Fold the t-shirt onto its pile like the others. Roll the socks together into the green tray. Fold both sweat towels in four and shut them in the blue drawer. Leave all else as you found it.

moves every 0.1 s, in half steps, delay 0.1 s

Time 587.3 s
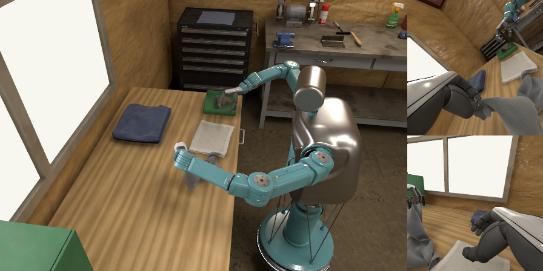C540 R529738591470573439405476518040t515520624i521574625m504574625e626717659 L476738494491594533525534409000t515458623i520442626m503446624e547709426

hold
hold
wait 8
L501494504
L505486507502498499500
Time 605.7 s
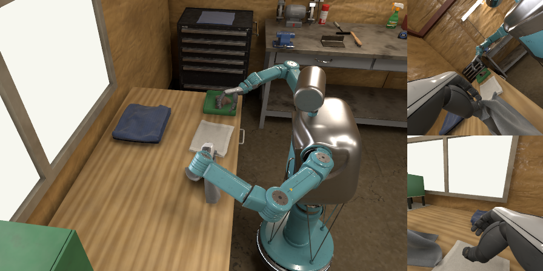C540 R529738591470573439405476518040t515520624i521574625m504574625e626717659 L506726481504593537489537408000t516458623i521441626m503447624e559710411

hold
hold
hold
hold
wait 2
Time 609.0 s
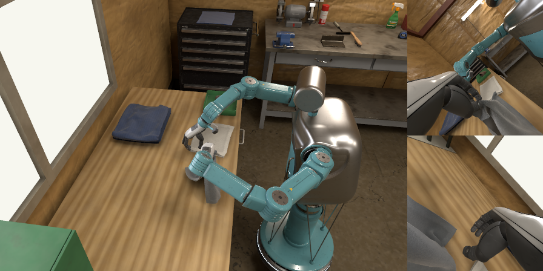C540 R488760535509600501401509493035t515522624i521572625m504572625e557709592 L506726481504593537489537408000t516458623i521441626m503447624e559710411

R478548461501494496500
R484534474499496496500
R492522484499498498500
R495510491
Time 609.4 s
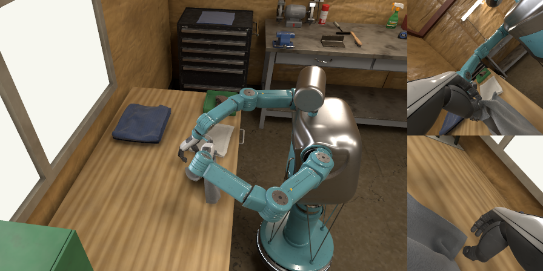C540 R484770527514599501402514489035t515522624i521572625m504572625e556716578 L506726481504593537489537408000t516458623i521441626m503447624e559710411

hold
R500500500
hold
hold
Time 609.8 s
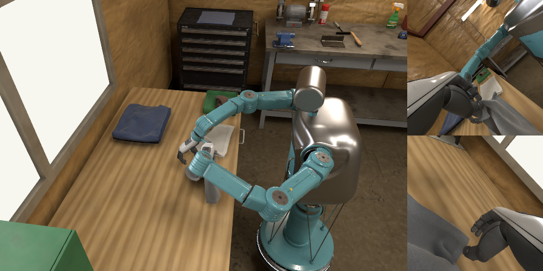C540 R483771526514599501402514488035t515522624i521572625m504572625e556717576 L506726481504593537489537408000t516458623i521441626m503447624e559710411

R500502500
R500508500501500502500
R500516500499500504500t500504500i500498500m500498500
R501522497500500506500t500501500i500499500m500499500
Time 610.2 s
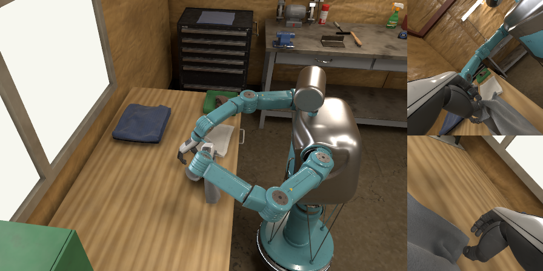C540 R483772526513599501402513488035t515522624i521572625m504572625e556717577 L506726481504593537489537408000t516458623i521441626m503447624e559710411

R504528499500500506500t500504500i500497500m500498500
R504532499498500507500t500499500i500500501m499500500e497528516
R502534499498500507500i500501500
R501534497499500509500i500501500m500501500
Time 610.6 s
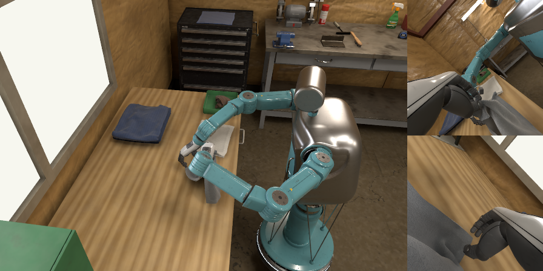C540 R484777525508600501401509488030t515525624i521570625m504570625e556721580 L506726481504593537489537408000t516458623i521441626m503447624e559710411

R501528497499498509500e502528512
R504526499500498506500e503530509
R502518499499500504500
R500512500
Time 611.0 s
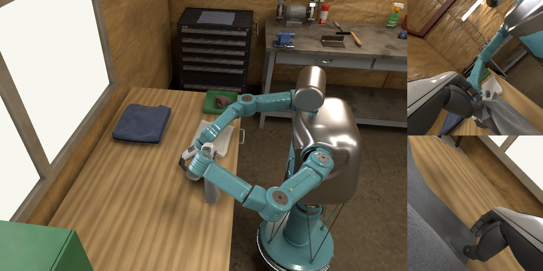C540 R484784525503600500401503487033t515523624i521571625m504571625e556727582 L506726481504593537489537408000t516458623i521441626m503447624e559710411

R500506500
hold
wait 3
R500502500
R500506500
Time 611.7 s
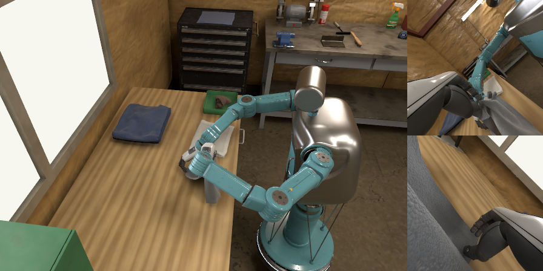C540 R484785525502600500401502488033t515523624i521571625m504571625e556728582 L506726481504593537489537408000t516458623i521441626m503447624e559710411

R500508500
R500508500
R500508500
R500510500
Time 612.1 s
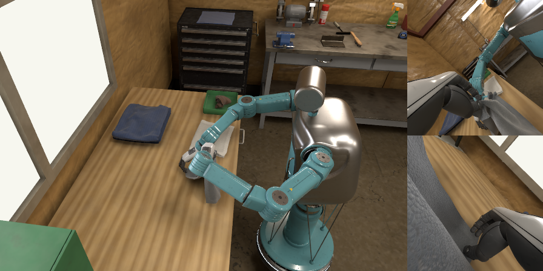C540 R484786525502600500401502488033t515523624i521570625m504571625e556729582 L506726481504593537489537408000t516458623i521441626m503447624e559710411

hold
Rt500503500i500499500m500498500
Rt501509499i500495499
Rt502519495i500488497m500495498
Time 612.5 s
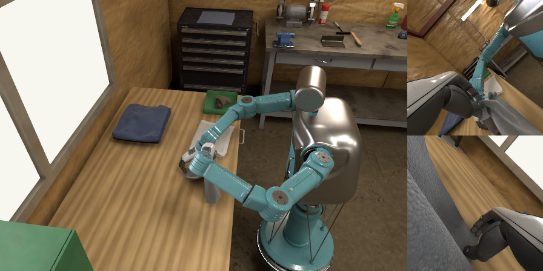C540 R484786525501600500401501488031t515523624i521569625m504569625e556729582 L506726481504593537489537408000t516458623i521441626m503447624e559710411

R503508501t502524493i500484496m500492498
Ri499487496m500493498
Ri499493498m500495499
R501506502t500503500i500497500m500498501
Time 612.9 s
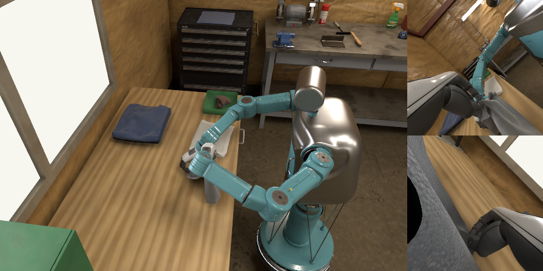C540 R484787525502600500401502488004t516541620i520558623m504562623e556729582 L506726481504593537489537408000t516458623i521441626m503447624e559710411

Rt500499501i500499500m500500501
R501508502t500497502i500500501m500500501
Rt499496502i500500501m500500501
Rt499495502i500501501
Rt499495502i500503501m500501501
Rt499493502i501505501m500503501
Rt499491502i501507502m500504502
Rt500491502
Rt500491502i500507502m500504502
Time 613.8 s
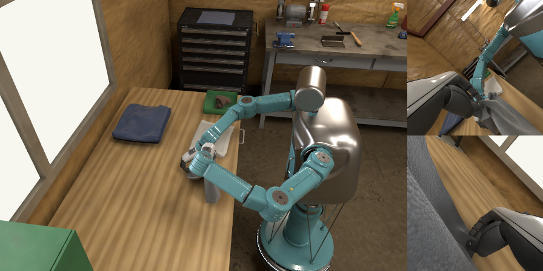C540 R484787525501600500401501488011t515535623i521560624m504562624e556729582 L506726481504593537489537408000t516458623i521441626m503447624e559710411

Rt500494501i500505501m500503501
Rt500495501i500505501m500502501
R501510502t500500501i500501501m500499501
Rt501509498i500496499m500499500
Rt502520493i499489496m500495498
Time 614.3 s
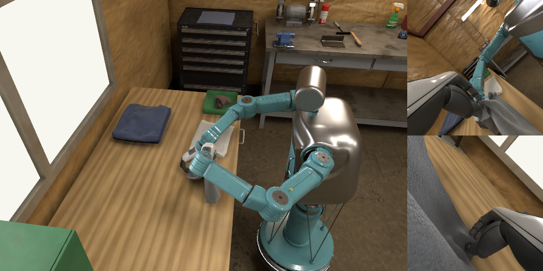C540 R484787525501600500401501488017t515531624i521562625m504563625e556729582 L506726481504593537489537408000t516458623i521441626m503447624e559710411

R501508502t503527489i499483493m500491496
Rt502522490i499486494
R502506499t503526487i500483493m500492497
R500508500
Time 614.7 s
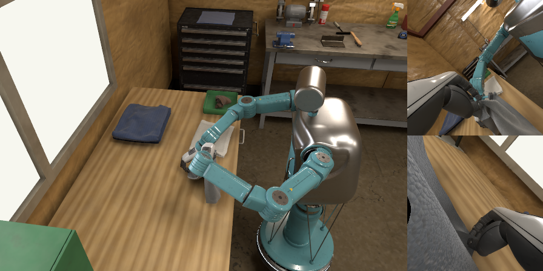C540 R484787525502600500401502488002t516540622i520557623m504558623e556729582 L506726481504593537489537408000t516458623i521441626m503447624e559710411

Rt503524488
R502508499t502521490i497486494m501494498
Rt500517493i497489496m501495499
R502510499t501518493i497488496
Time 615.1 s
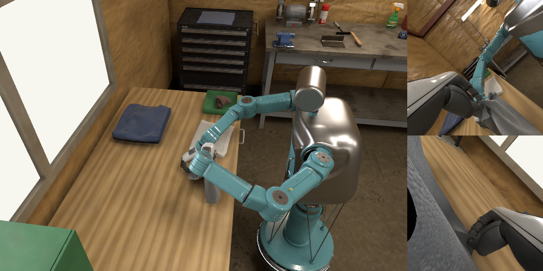C540 R484787525501600500401501488001t517541622i522557623m504557623e556729582 L506726481504593537489537408000t516458623i521441626m503447624e559710411

R501510502t502520491i499486495m500494498
Rt502525488i499483493m500493497
Rt503529485i499480491m500491496
Rt503530484i498480490
Rt504531483i498479490m501490496
Rt504532483i500478490m501490496
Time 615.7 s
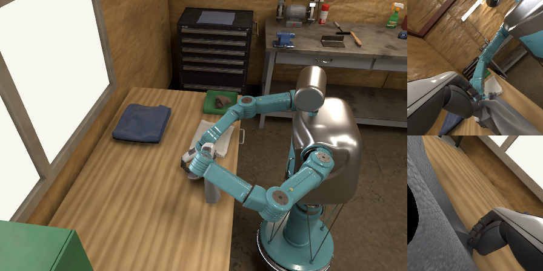C540 R484787524501600500401501487001t516541622i520556624m504556623e556729582 L506726481504593537489537408000t516458623i521441626m503447624e559710411

hold
Ri498478489
R501510502t504533482i499477489m500489495
hold
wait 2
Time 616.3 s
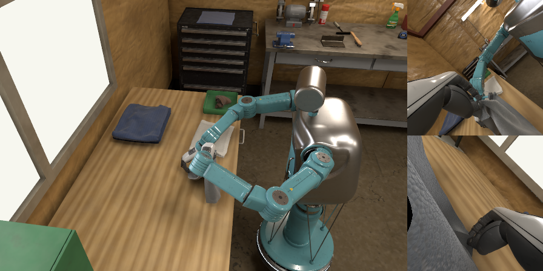C540 R484787525501600500401501488000t516540623i521556625m504556624e556729582 L506726481504593537489537408000t516458623i521441626m503447624e559710411

Rt504534482
hold
R501506504
R498502507502502499500t504534481i498476488
R494490513m501488495
R492474520501504502500 L500500500499502498500
R493458523501504502500m501488494
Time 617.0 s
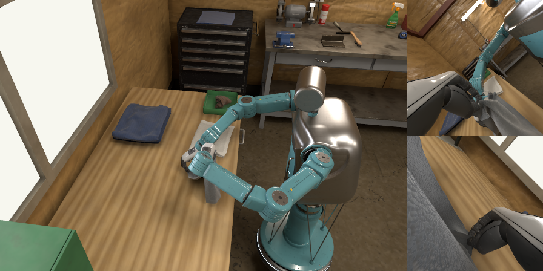C540 R483786526502600500401502488000t517541623i522556625m504556624e556729582 L506726481504593537489537408000t516458623i521441626m503447624e559710411

R497452527501506502500t504535481
R500452532500506500500
R504454537500506500500 L500502500
R507454540500508500500i497475488 L500502500498500501500
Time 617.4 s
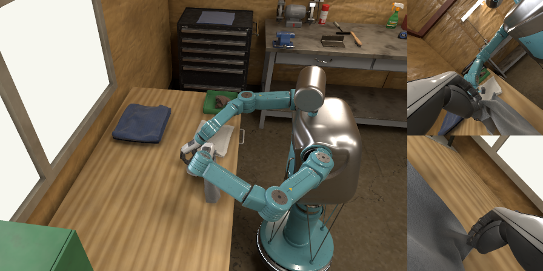C540 R483777531500600501400500492000t517541623i522556625m505555625e556724588 L506726481505593537488537408000t516458623i521441626m503447624e558710412

R513456542500508500500 L499502498
R515458543500508500500e508470548 L499500498496500501500
R518458545500508500500t504536480i497475487m500487494 L497502499496500499500
R518460545502508499500 L498502501496500499500
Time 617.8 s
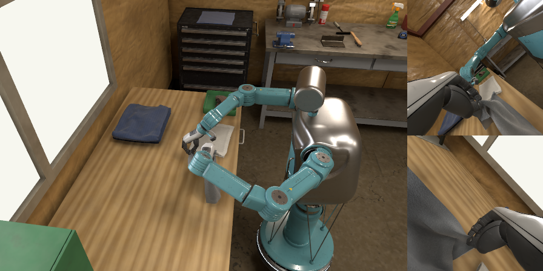C540 R485767540500600500400500498000t517540624i522556625m505555625e557719597 L506727481505593536488536407000t516458623i521441626m503447624e558710412

R519462542501508497500 L500502500494500500500
R519460538499508498500i498474487m500487493 L500500500
R520460533500506500500 L499500498496500501500
R521460529500506500500 L497500499494500502500
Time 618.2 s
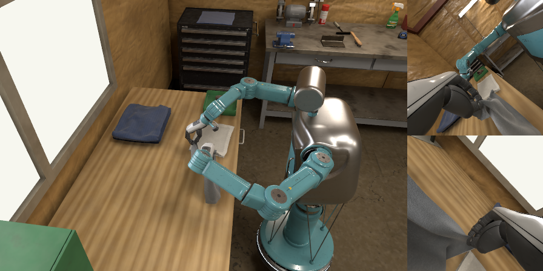C540 R489759549500600500400500504000t516540624i521556625m505555625e559714606 L506727480505595532488533406000t516458623i521441626m503447624e558709413

R523462524500506500500 L497502499
R529462522499506498500 L498502501496500499500
R534462520501508497500 L499502498494500500500
R539462516502506499500 L499500498494500502500
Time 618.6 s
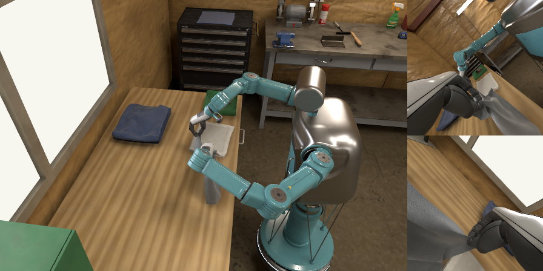C540 R494751554500600500400500508000t516540624i520556625m505555625e562710612 L506727480504596529488530405000t516458623i521442626m503447624e557709413

R543462513500506500500e514474523 L499502498494500502500
R548464511500506500500e517472524 L498502501494500500500
R552464509500506500500e515474520 L498502501494500500500
R551466506e515478518 L497502499494500500500
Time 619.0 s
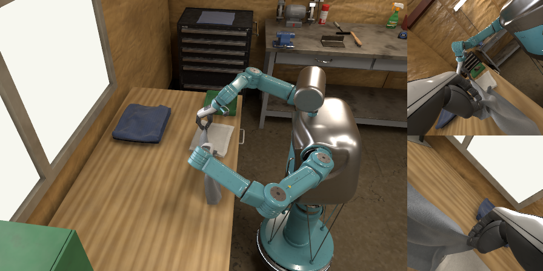C540 R503743557500600501401500513000t516540624i520555625m505555625e565705617 L505728480503597525488525404000t516458623i521442626m503447624e557708414

R546470503501504497500 L499502498494500500500
R534478501
R523486500499502498500 L500500500498500501500
R513494500
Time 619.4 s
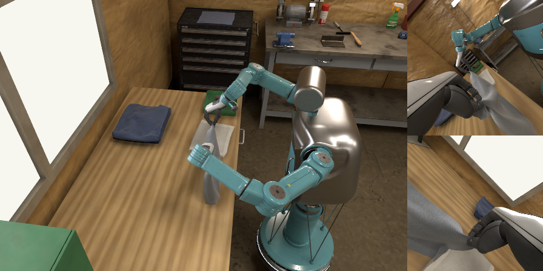C540 R512736558500600501401500515000t516540624i520555625m505555625e567701620 L505728479503598521488522403000t516458623i521442626m503447624e556707415

R504496501500502500500
hold
hold
hold
